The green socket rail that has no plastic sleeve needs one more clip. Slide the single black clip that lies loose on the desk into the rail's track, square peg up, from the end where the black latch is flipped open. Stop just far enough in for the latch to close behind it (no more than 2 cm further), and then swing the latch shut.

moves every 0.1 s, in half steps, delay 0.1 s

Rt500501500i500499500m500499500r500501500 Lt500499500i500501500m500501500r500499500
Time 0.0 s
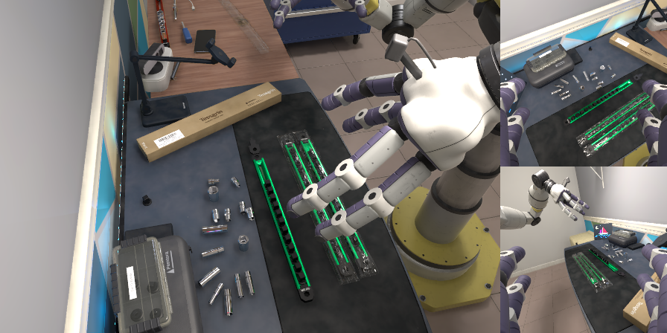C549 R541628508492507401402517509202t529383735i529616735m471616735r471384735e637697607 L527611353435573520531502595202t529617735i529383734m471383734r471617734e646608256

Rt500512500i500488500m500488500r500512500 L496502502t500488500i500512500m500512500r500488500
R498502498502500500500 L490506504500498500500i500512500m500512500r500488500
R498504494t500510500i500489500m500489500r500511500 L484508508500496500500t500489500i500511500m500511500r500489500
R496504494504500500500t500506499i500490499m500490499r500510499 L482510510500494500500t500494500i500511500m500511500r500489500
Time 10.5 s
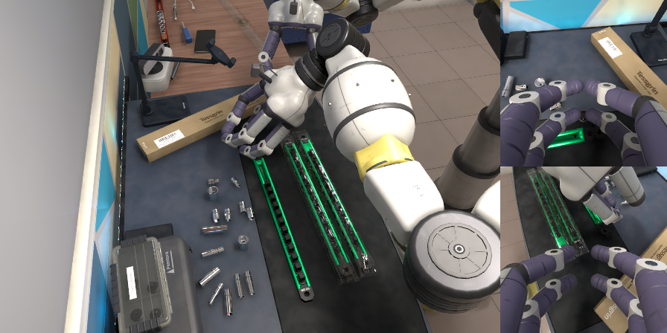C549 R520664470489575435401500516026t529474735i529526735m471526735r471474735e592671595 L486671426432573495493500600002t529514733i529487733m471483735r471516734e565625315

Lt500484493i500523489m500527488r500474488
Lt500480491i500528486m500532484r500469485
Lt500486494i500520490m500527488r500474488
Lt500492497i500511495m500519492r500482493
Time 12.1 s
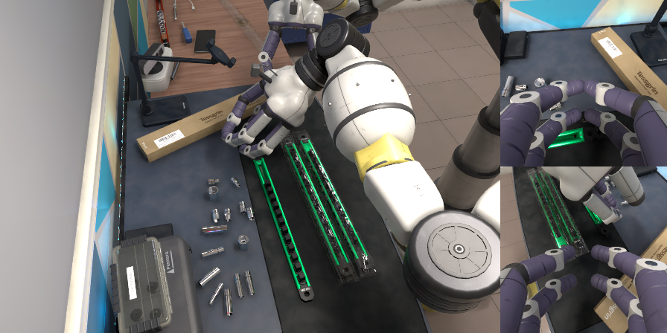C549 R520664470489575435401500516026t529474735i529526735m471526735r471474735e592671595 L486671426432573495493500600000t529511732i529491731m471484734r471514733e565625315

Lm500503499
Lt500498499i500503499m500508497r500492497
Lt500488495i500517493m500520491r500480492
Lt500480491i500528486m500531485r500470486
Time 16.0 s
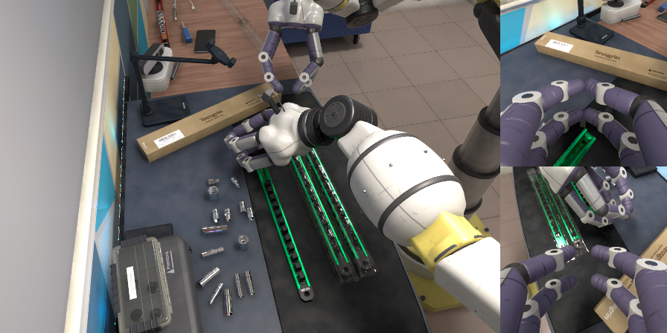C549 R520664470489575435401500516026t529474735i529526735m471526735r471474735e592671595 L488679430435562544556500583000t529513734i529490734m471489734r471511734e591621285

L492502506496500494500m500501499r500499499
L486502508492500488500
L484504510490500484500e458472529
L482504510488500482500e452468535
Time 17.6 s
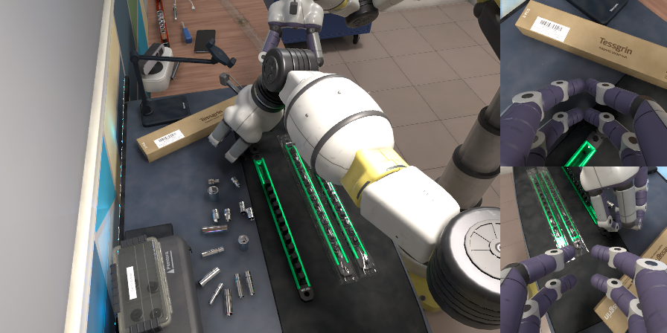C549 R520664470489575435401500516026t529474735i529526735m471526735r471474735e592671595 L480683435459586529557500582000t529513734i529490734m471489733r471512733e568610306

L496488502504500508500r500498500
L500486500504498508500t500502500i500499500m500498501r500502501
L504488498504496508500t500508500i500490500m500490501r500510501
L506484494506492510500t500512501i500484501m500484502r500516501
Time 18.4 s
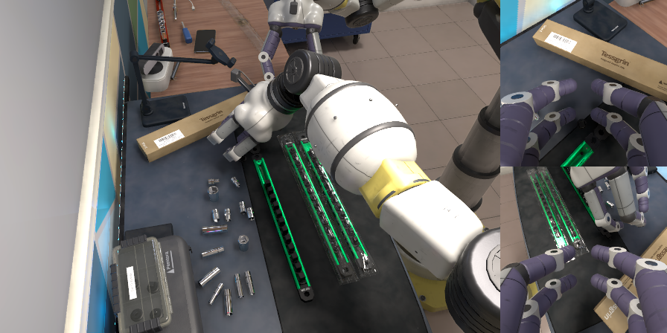C549 R520664470489575435401500516026t529474735i529526735m471526735r471474735e592671595 L480678434447579531551500586024t529525735i529476735m471474735r471526735e573613299

L516494490504492508500m500501500r500499500
L508498496
hold
Lm500501500
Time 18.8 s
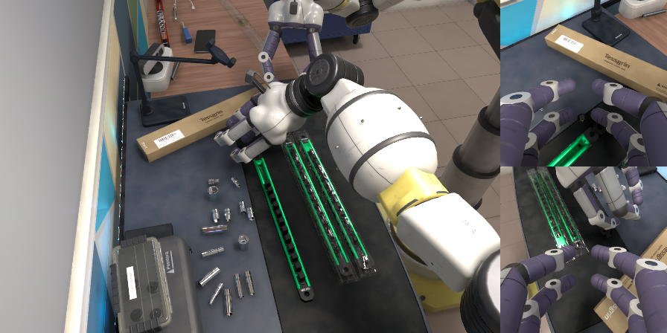C549 R520665470489575435401500516026t529474735i529526735m471526735r471474735e592671595 L484675432438573530543500590027t529526734i529474735m471473735r471527735e577615296

Lm500501500r500499500
hold
Lm500501500
L500502498500498500500t500499500i500503499m500502499r500498499
L500502498500494500500t500497499i500507498m500506498r500494498
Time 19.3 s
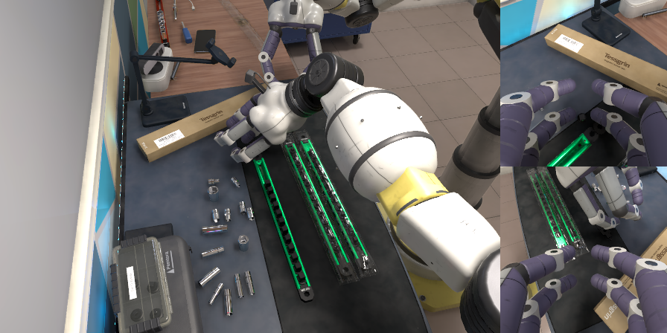C549 R520664470489575435401500516026t529474735i529526735m471526735r471474735e592671595 L484675432439573530543500590027t529526734i529474735m471474735r471526735e577615296

L500504500500490500500t500499500i500502499m500502499r500498499e490500512
L500508500500482498500t500498499i500504499m500505499r500495499
L500512500498474498500t500500501i500498501m500499501r500501501
L500516498498468496500t500499500i500502500m500501500r500499500
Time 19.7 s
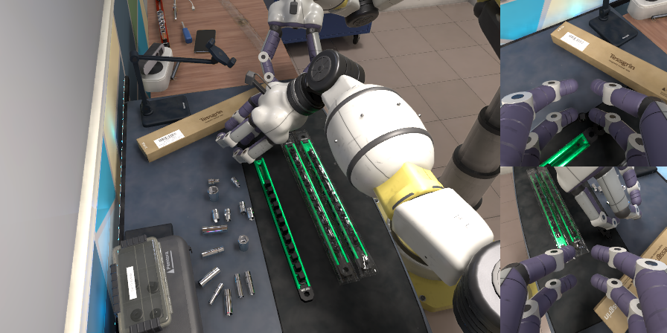C549 R520664470489576435401500516026t529474735i529526735m471526735r471474735e592671595 L484676431437574524534499594020t529524734i529478733m471478733r471522733e575615298

L498514498498468498500t500496499i500506498m500505499r500495499
L498512498498470498500t500500501i500498501m500498501r500502501
L500512500498474498500t500501501i500497501
L498512500498484498500
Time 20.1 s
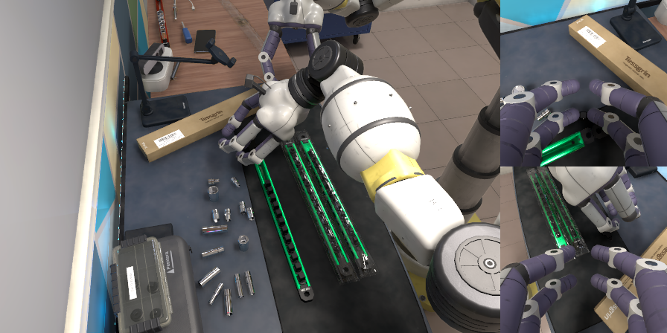C549 R520664470489576435401500516026t529474735i529526735m471526735r471474735e592671595 L484679430435575510513499599017t529522734i529480733m471479734r471521734e570620306

L500514500498492500500
L500516500498496500500
L500514500
hold
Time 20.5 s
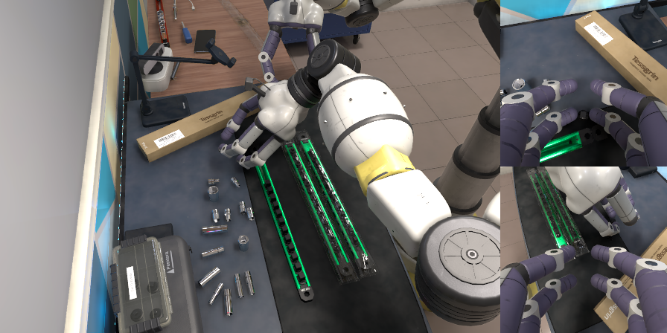C549 R520665470489576435401500516026t529474735i529526735m471526735r471474735e592671595 L484682430435575505507500600022t529524735i529477734m471476734r471524735e568622311

hold
Lt500495500i500504500m500505500r500495500
L500500500
Lt500494500i500505500m500505500r500495500
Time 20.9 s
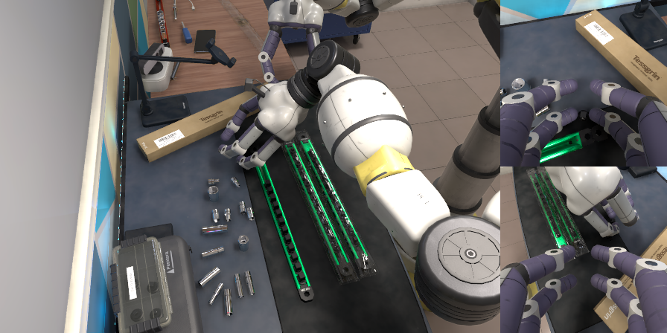C549 R520664470489575435401500516026t529474735i529526735m471526735r471474735e592671595 L484682430435575505507500600018t529521735i529478734m471478735r471522735e567622311

Lt500495500i500505500m500505500r500495500
Lt500495500i500505500m500505500r500495500
Lt500495500i500505500m500501500r500495500
Lt500495500i500505500r500500499
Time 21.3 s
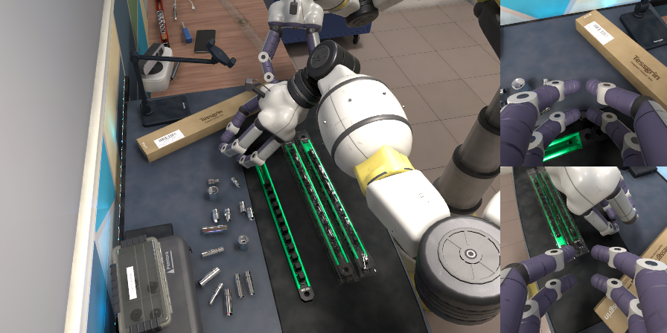C549 R520664470489575435401500516026t529474735i529526735m471526735r471474735e592671595 L484682429435575505507500600005t529515735i529484734m471482735r471518735e567622311

Lt500495500i500505500m500500499r500500499
Li500505500
Lt500498499i500502499m500505499r500494499
Lt500498498i500503498m500506498r500493498
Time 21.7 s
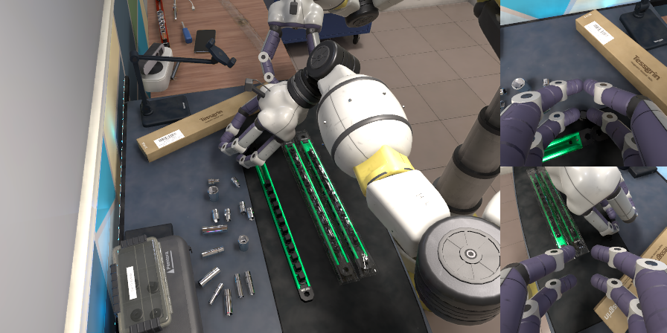C549 R520664470489575435401500516026t529474735i529526735m471526735r471474735e592671595 L484682429435576505507500600000t529511735i529488735m471481735r471518735e567622311

hold
hold
hold
hold
L500492500
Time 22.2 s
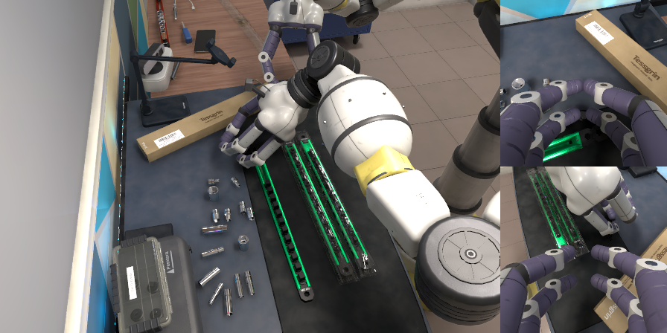C549 R520664470489575435401500516026t529474735i529526735m471526735r471474735e592671595 L484682429435575505507500600000t529511734i529488734m471482735r471517735e567622311

L502482500
L510476500500496500500
L522478502500490500500
L536488502500484500500
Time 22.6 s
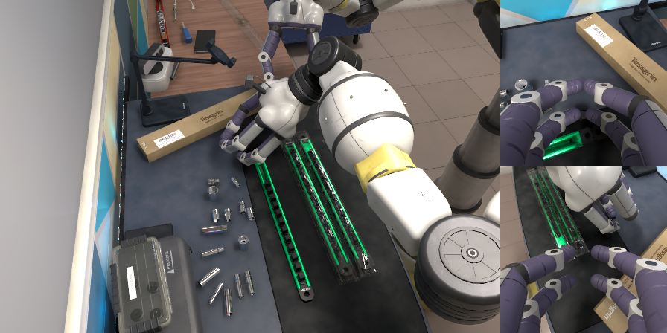C549 R520664470489575435401500516026t529474735i529526735m471526735r471474735e592671595 L484679429434575504506500600000t529511734i529488734m471482735r471517735e567621311

L544498503500482500500
L538504502498484500500
L524504504498488500500
L510500502e490496512
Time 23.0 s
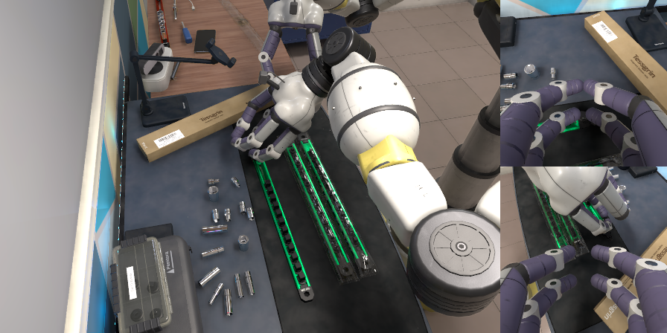C549 R520664470489575435401500516026t529474735i529526735m471526735r471474735e592671595 L492678429434575498496499600000t529511734i529488734m471482735r471517735e565623315

L504500500
hold
hold
L500508502
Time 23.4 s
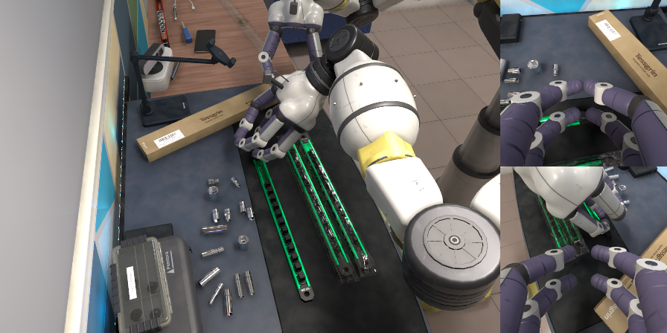C549 R520664470489575435401500516026t529474735i529526735m471526735r471474735e592671595 L494678429434575496493500600000t529511734i529488734m471482735r471517735e564622316

L502514504
L502516504
L502510502
L502508500
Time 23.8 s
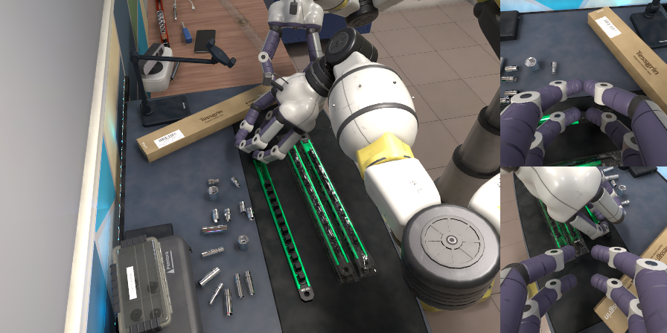C549 R520665470489575435401500516026t529474735i529526735m471526735r471474735e592671595 L494680430434575495493500600000t529511734i529488734m471482735r471517735e564624317

L500508498
L500506496
L502502494
L502502494
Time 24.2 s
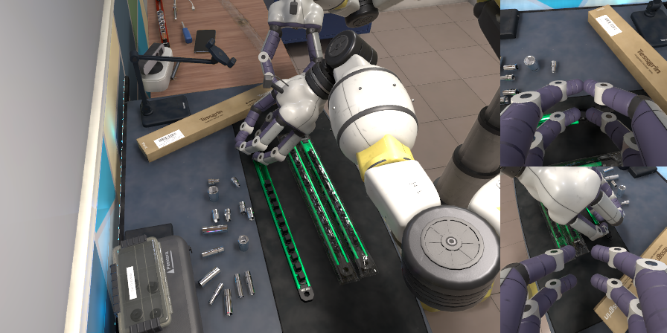C549 R520664470489575435401500516026t529474735i529526735m471526735r471474735e592671595 L494681430434575495493500600000t529511734i529488734m471483734r471517735e565624316

L502502494
hold
hold
hold
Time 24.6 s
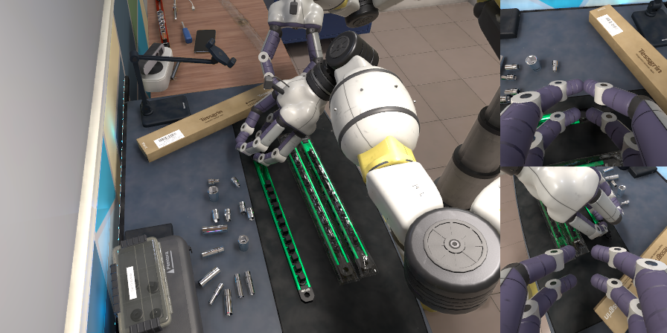C549 R520664470489575435401500516026t529474735i529526735m471526735r471474735e592671595 L494681429434575496493499600000t529511734i529488734m471483734r471517735e565624315

hold
L500500498
hold
L500500496
L500500494
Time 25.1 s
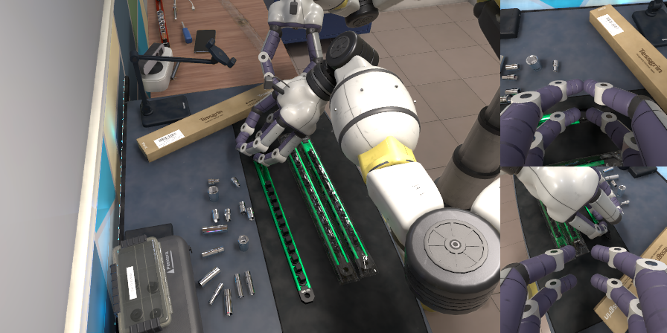C549 R520664470489575435401500516026t529474735i529526735m471526735r471474735e592671595 L494681429434575496493500600000t529511734i529488734m471483734r471517735e565624315

L500500494
L500500496
hold
L500500498
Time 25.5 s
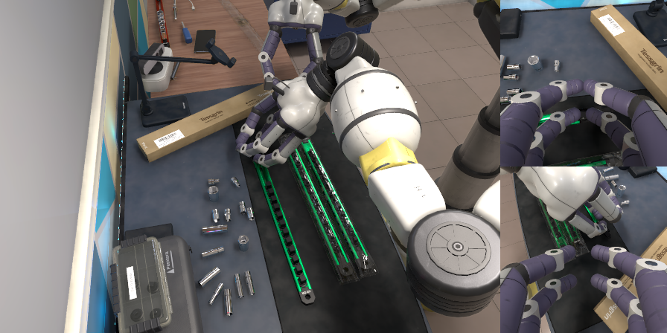C549 R520664470489575435401500516026t529474735i529526735m471526735r471474735e592671595 L494681428434575496493499600000t529511734i529488734m471483734r471517735e566624314

hold
hold
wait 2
Lt500501500i500499499m500502499r500497499
Lt500507500i500494500m500498500r500502499
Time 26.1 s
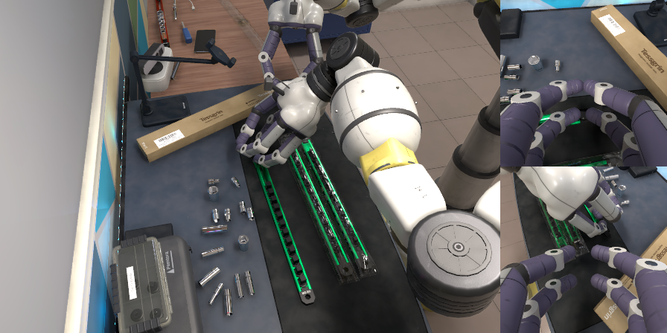C549 R520664470489575435401500516026t529474735i529526735m471526735r471474735e592671595 L494681427434575496493500600000t529511734i529488734m471483734r471517735e566624314

Lt500511500i500490500m500496500r500505499
Li500491501m500496500r500505500
hold
hold
